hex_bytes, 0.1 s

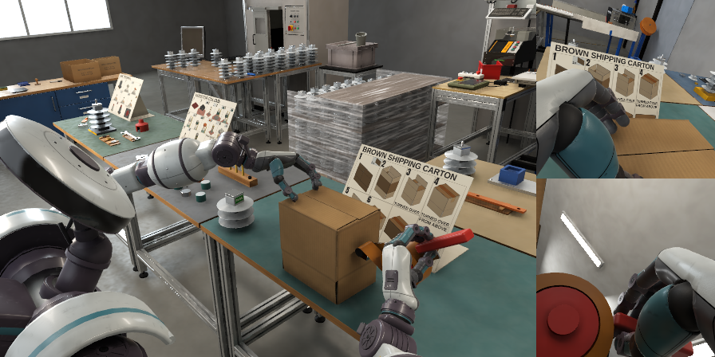R 323 545 811, 78 0 63, -29 -89 35, 16, tips 18 40 153, 34 74 154, 9 79 154. L 78 533 1117, 55 63 -54, -76 12 -64, 70, tips 21 -13 153, 30 -103 155, 6 -103 155. Base. Camera 796, -2 41 91, 100 5 0

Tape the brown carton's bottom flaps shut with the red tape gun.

80A8027FD7F58098D7FD381280980080080080080080080080080080080080080065D800800800800800800804812803800800800
